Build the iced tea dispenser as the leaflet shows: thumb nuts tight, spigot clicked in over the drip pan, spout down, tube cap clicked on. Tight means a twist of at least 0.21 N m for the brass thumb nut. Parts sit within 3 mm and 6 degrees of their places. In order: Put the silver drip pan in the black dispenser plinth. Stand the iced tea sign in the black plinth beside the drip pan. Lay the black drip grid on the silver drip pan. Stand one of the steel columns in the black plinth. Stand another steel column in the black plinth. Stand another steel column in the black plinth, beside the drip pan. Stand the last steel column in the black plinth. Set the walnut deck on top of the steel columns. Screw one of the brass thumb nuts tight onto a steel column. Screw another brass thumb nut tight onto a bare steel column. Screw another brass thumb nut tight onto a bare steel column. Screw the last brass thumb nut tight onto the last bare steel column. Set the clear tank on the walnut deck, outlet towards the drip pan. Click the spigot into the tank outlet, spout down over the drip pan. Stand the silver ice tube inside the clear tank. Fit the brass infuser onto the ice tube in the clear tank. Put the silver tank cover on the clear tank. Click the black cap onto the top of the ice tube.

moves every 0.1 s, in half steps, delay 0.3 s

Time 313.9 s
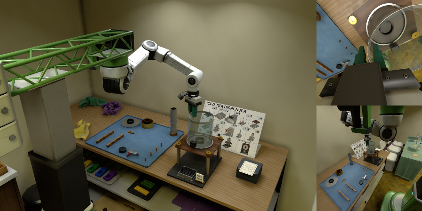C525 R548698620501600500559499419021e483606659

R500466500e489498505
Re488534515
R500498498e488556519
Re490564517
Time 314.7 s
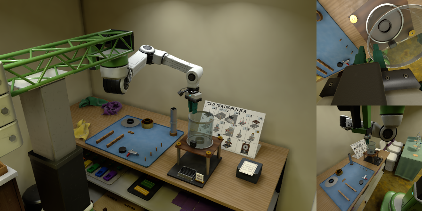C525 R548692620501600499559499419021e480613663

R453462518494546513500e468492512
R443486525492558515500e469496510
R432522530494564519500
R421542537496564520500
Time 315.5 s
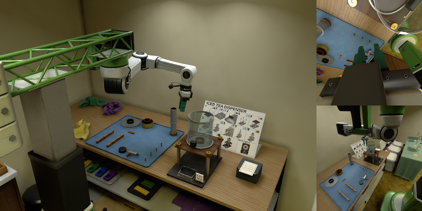C525 R527695630482598500500500400024e466625668

R416562544506556515500e463504508
R416562544508556515500e465502508
R418560546510554513500e465500506
R418562546510554513500e467500506
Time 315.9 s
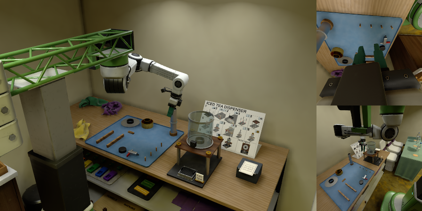C525 R512707637473596510465499406024e459626670

R420562547510556513500e469498504
R420560547513556512500e469498504
R422560545513554510500
R422560545515554508500e457512503
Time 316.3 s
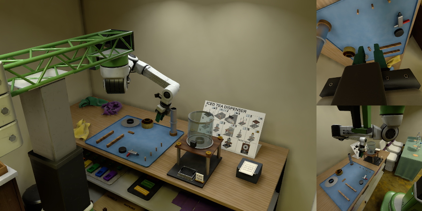C525 R494720647471592527431500427024e452627671

R424560545515556506500e441524501
R424562543516556504500e416540496
R424562543516554504500e385554486
R426560543518556500500e368548476
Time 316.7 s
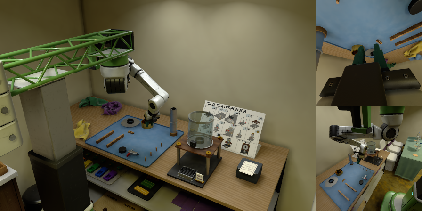C525 R476734658482586548406500465024e441629671

R433558540518556498500e367544464
R444550533516554498500e361540449
R452544528515550496500e336544422
R454544527513544495500e333552397
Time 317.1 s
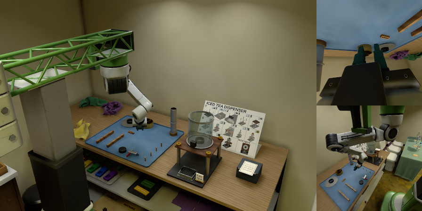C525 R461747666503579562400500504024e416639666

R454544527513536495500e358548392
R465538520508526497500e409538416
R476528511504514497500e450524448
R487516508502506498500e473514471
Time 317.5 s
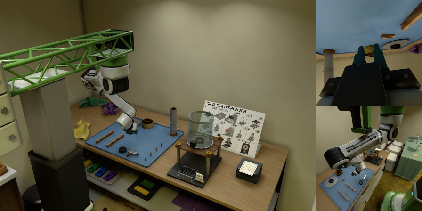C525 R451757672524573564407500536024e385648648

R491510505e481512477
R498504504500502498500e484510480
Re488510482
R500500500500500500500
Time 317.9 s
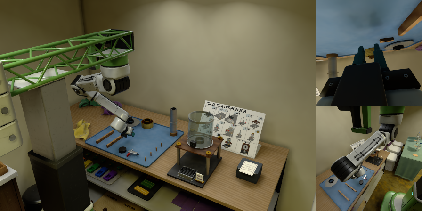C525 R448761673530571564409500542024e379652641

hold
hold
B498499500
B491495500
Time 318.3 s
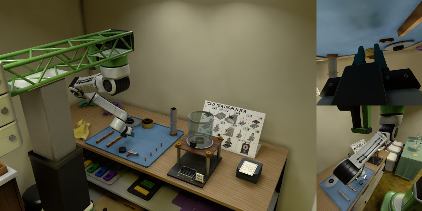C525 R447762674530571564410500543024e377654638

B480488500
B469482500
B460478500
B455474501
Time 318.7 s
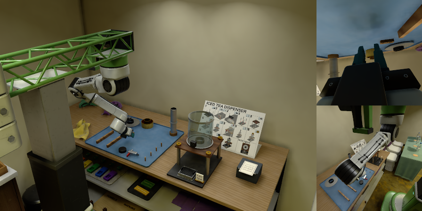C525 R447762669530571564410500543024e377654633

B452473501
B453473500
B458476500
B465480500
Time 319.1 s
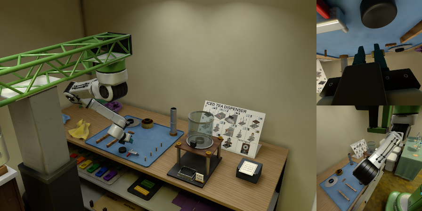C525 R446761650530571564409500542024e376654617

B475486500
B487493500
hold
hold
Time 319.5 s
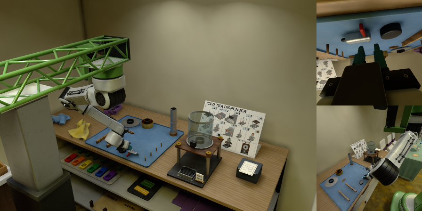C525 R446761630530571564409500542024e375654596

hold
hold
hold
R498522496e494524483 B500500500
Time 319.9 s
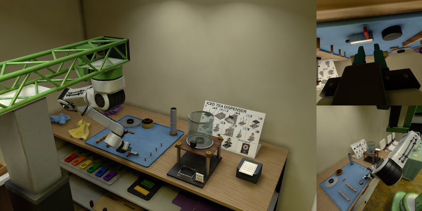C525 R446761628530571564409500542024e375654592

R499542494500502500500e490548465
R499548494e489554456
R500540498e491546459
R500524498e497532473
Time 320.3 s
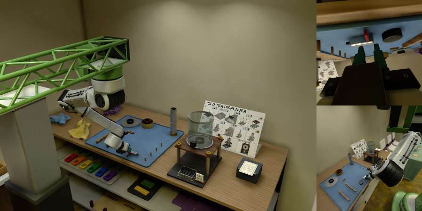C525 R446766627530571564410500543024e374659589

R500510498
hold
R500500498500500500476
hold
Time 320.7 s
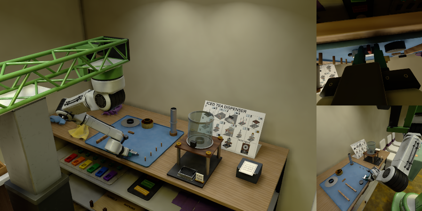C525 R446771627530571564410500543024e373665583

hold
R500498500
hold
hold
hold
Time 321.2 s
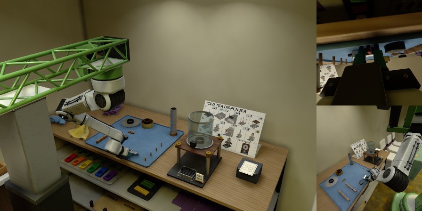C525 R446772627530571564410500543018e373665583

hold
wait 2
R502478498494494503500
R507454493487488505500
R524434483479480508500
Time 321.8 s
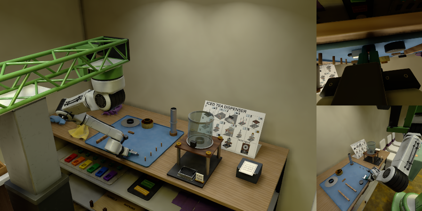C525 R446771627530571564410500543007e373665583

R542428469472472511500
R558434457464464512500e554474567
R565442447458460511500e561494558
R576448441455460507500
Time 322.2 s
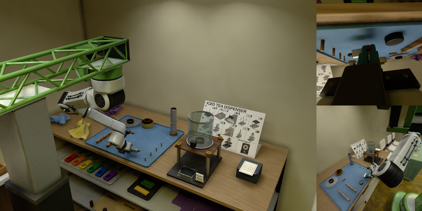C525 R449762625521578558406501533007e375658590

R584450436457462505500
R589450434458462501500
R591450433460462499500
R593450435460462495500
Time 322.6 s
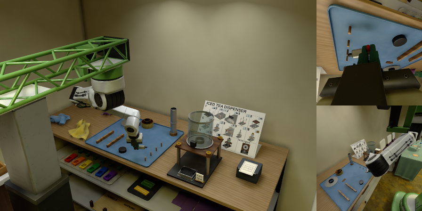C525 R463750614502593536400500506007e387655603

R593452435461464493500
R593450435461464489500
R595450435463464487500
R597448435464464483500
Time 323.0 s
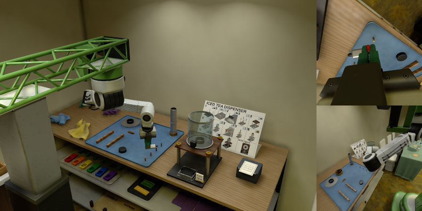C525 R482739600498600508402500479007e401662609

R596448437464464481500
R598448437464462480500
R598448437466462478500
R594454441467460474500
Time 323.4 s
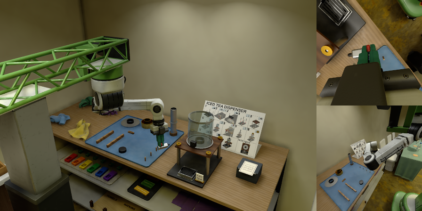C525 R501729587509598482411500454007e413672609

R589464448467458470500
R582482456470460468500
R571500462476464469500
R547514476485474476500
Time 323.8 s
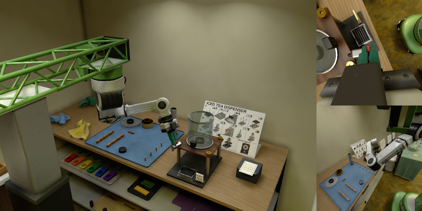C525 R521719575533588465427500431007e421683604

R524520489492484485500
R508518497495492491500
R502512498497496496500
hold
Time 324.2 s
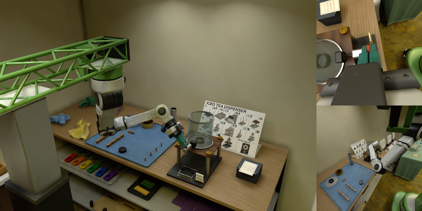C525 R534720568558572462445500416007e421699588

R500502500
hold
hold
hold
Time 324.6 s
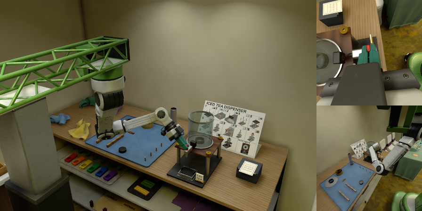C525 R535721568560571462447500415007e420700586

R499500510500504500500
R498500518500508500500
R500500520500508498500
R502500514500506498500
R503500510
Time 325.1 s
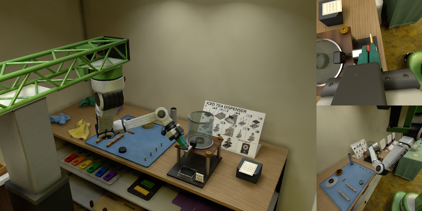C525 R535722569559571461445500416007e420700586

R503500508
R507500509
R509498511
R507498509
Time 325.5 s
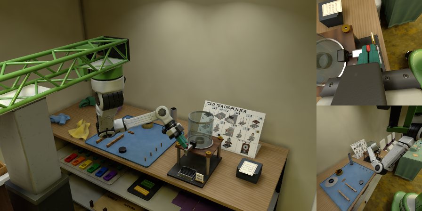C525 R535722572558570459442500419007e421699588

hold
hold
hold
R503498506
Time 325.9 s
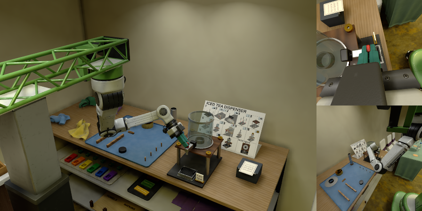C525 R536722574558570459442500419007e422698589

R507498511
R509498511
R507498509
R505500507
R503500506
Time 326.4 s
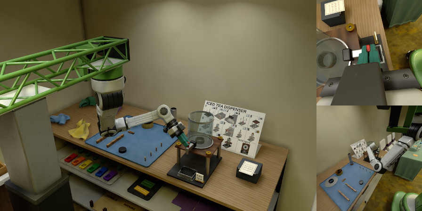C525 R537722575558570459442500419007e423698590

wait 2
R502500504
R500500502
R498500500
R496498498
hold
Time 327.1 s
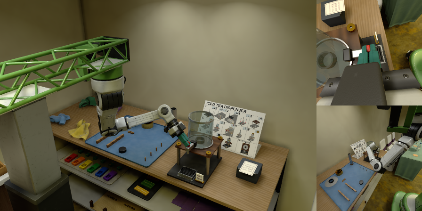C525 R538722576558570458442500419007e424698590

hold
hold
R502498496500498500500
R505498495500496500500
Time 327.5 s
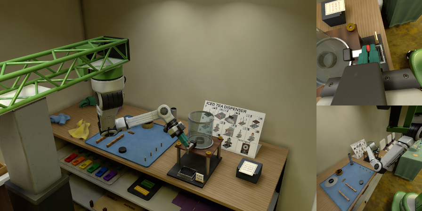C525 R537722576558570459442500419007e423698590

R505498495500494498500
R505498495500492498500
R505498495
R505498495500494500500
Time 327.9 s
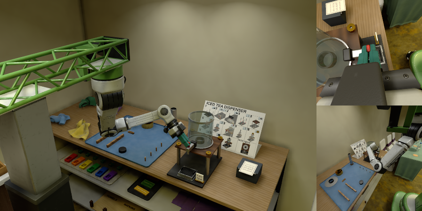C525 R538722575559570460444500417007e424698589

hold
hold
hold
R500498502
